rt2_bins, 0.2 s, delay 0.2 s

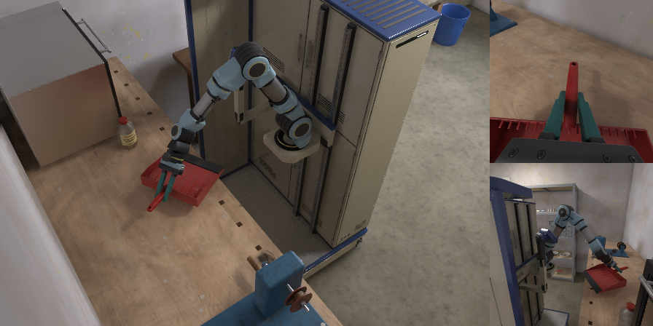R 159 -729 81, 36 -65 -67, -87 -49 0, 22. Camera 1194 -1073 1458, -55 37 -75, 56 83 0

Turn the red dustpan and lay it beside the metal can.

0 126 132 128 129 127 160 254
